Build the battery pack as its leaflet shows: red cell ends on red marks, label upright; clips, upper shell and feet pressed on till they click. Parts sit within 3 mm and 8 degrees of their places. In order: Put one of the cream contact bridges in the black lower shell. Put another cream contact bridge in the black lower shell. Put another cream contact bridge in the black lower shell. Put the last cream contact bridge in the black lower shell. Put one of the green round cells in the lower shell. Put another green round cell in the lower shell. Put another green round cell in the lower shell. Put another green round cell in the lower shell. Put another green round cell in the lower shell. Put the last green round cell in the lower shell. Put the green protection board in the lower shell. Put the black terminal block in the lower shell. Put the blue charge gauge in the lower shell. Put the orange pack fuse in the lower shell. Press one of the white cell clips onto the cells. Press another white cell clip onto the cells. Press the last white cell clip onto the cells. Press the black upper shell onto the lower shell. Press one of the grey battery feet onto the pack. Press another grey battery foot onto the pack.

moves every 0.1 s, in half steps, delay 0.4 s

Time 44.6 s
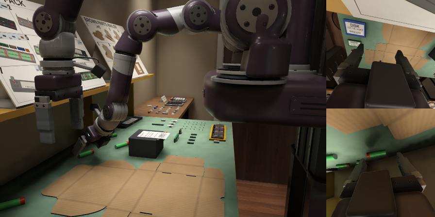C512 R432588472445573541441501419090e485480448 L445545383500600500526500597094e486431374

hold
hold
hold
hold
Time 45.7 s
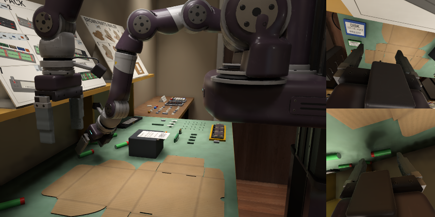C512 R432588475446574540440500420090e485479452 L445545383500600500526500597094e486431374

R485522512500500500500
R493512507
R499502502500500500460
R503498499500500500460
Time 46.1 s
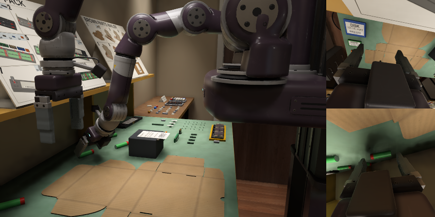C512 R430591475447574541439500421086e485482452 L445545383500600500526500597094e486431374

R503498499500500500490
R502498501500500500490
R502498501500500500490
hold
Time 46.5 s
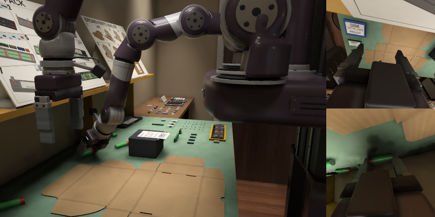C512 R428594477447575541439500421064e485486453 L445545383500600500526500597094e486431374

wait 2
R502494501
R504476505499504502500
R509460515497512505500
R525462547487536513500
R541474576480562520500
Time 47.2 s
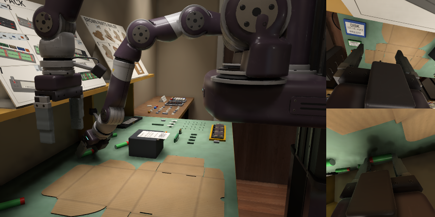C512 R428594477447575541439500421064e485486453 L445545383500600500526500597094e486431374

R554482594477574525500
R558480599480574528500
R563476598484572525500
R569474592486568522500
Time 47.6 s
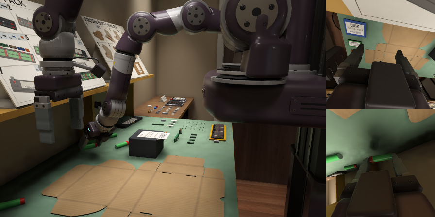C512 R432588483450574545427491433064e485480455 L445545383500600500526500597094e486431374

R572474587484566521500
R576478585485564519500
R581484581483568520500
R587488575481574521500
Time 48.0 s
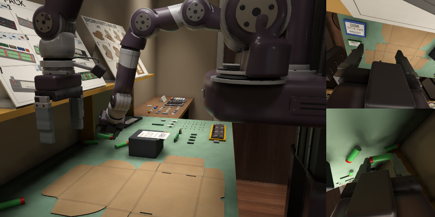C512 R443584503463573557407469480064e487476464 L445545383500600500526500597094e486431374

R588492563480578523500
R589498550480580523500
R588500540481582521500
R587502532484584521500
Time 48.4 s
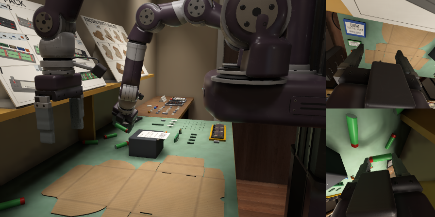C512 R459580520481577561415456528064e491471475 L445545383500600500526500597094e486431374

R584502528486584522500e517488547 Le497504501
R585504524489586521500
R586504522491586521500
R585504519494586520500
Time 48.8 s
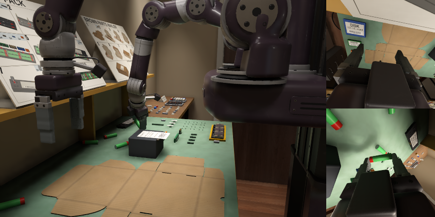C512 R477580530502583556453452574064e496467486 L445545383500600500526500597094e486431374

R584502518496586521500
R582502517497588519500
R580502516498588518500
R581502514501588517500
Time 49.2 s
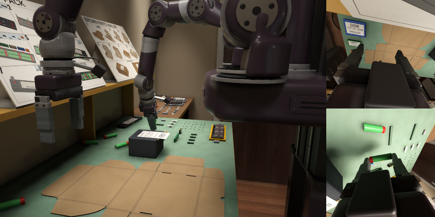C512 R494581535519588543512455588064e501464495 L445545383500600500526500597094e486431374

R581502514502588516500
R580502513502588516500
R580502513503588514500
R580502513503590514500
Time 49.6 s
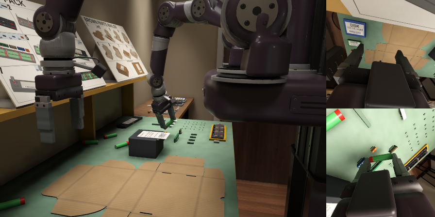C512 R510582539528592525568462563064e509463506 L445545383500600500526500597094e486431374

R580502513506590513500
R580502513506590513500
R580500513506590513500
R581500511509590513500
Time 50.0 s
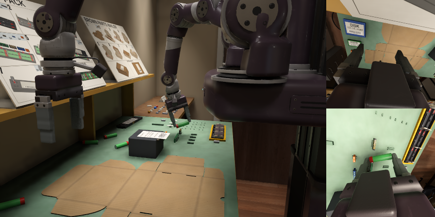C512 R527583542529595508595470507064e521462515 L446545383500600500526500597094e486431374

R581502511510590511500
R581502511510590511500
R580502513511590512500
R581502514514590511500
